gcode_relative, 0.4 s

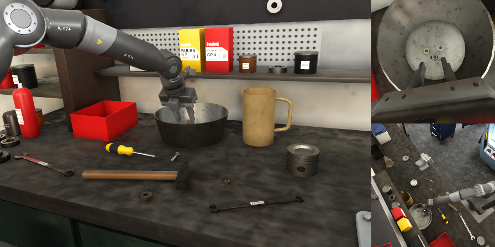R 246 765 952, 1 46 -89, 100 -1 0, 41. Camera 659 -138 1279, -39 86 -33, 92 40 -5

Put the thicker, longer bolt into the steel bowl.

G91 G1 X-13.0 Y-48.1 Z72.3 A0.3 B-0.1 C0.0 S94.4
